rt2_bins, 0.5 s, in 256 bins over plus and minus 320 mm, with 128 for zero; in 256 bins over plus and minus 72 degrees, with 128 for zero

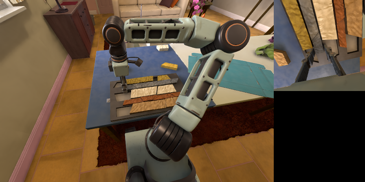R 327 133 849, 0 0 -100, -100 1 0, 41. Base. Camera -8 122 1252, 58 -10 -81, -18 -98 0

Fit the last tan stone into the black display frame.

0 135 129 138 128 128 128 127 128 128 128
